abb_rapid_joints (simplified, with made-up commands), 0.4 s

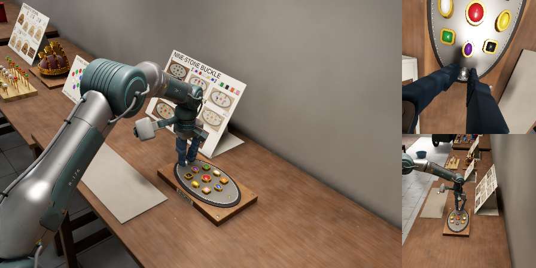R joints -10 52 68 0 60 -63, 704 121 52, -2 0 -100, -96 29 2, 21. Torso joints 158. Base. Camera -77 -452 785, 71 46 -54, 58 -81 7
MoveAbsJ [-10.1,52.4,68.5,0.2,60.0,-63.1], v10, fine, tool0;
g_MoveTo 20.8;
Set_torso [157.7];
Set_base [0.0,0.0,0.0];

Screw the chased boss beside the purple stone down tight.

MoveAbsJ [-10.1,53.6,66.6,1.4,60.0,-12.2], v30, fine, tool0;
g_MoveTo 15.9;
Set_base [0.2,-0.1,0.0];
